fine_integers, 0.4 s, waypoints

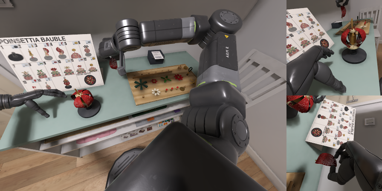R 511 -252 1023, 45 -47 -76, 73 69 0, 12, tips 17 27 107, 18 65 108, 7 44 68, -10 41 61, -21 40 55. L 563 84 861, -37 -39 -85, -31 91 -29, 96, tips 15 12 123, 21 -106 124, 4 -106 125, -13 -107 122, -28 -104 102. Base. Head -43 49. Camera 99 -54 1309, 40 -44 -80, -67 -74 7
51148,-25190,102256,9775,22669,-3538,1233,1695,2699,10670,1806,6475,10778,671,4389,6849,-954,4091,6123,-2092,4035,5542,56275,8430,86110,3350,-26434,4922,9600,1506,1202,12308,2108,-10566,12423,400,-10620,12530,-1252,-10690,12154,-2812,-10437,10222,0,0,0,-7418,8546

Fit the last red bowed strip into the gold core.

50291,-10793,107214,14094,20799,-5001,978,1795,2899,10570,1852,6171,10658,670,4388,6922,-971,4043,6161,-2055,3982,5548,56281,8517,86072,3350,-26435,4930,9600,1506,1202,12308,2108,-10566,12423,400,-10619,12530,-1252,-10691,12154,-2812,-10437,10222,-4,8,2,-7416,8546
